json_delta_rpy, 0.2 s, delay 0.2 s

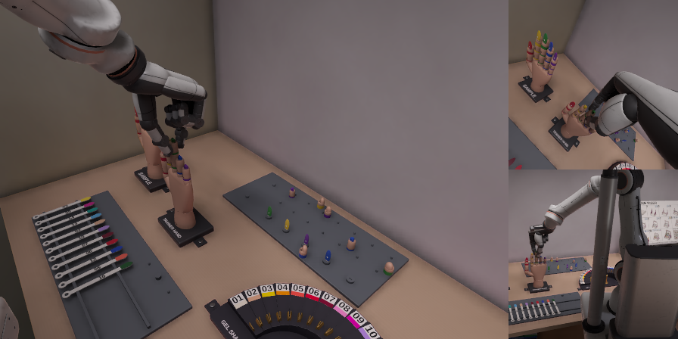R 468 408 221, 5 2 -100, 85 53 6, 3, tips 21 49 176, 22 82 178, 9 64 89, -14 61 80, -31 60 72. Base. Camera 372 -213 548, 34 77 -54, 92 -40 2

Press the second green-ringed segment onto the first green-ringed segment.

{"arm": {"position": {"x": -0.2, "y": -0.3, "z": 0.2}, "grip": 0.05, "thumb": {"thumb_x": 0.7, "thumb_y": -1.3, "thumb_z": -0.8}, "index": {"index_x": -0.1, "index_y": 1.0, "index_z": -0.7}}}
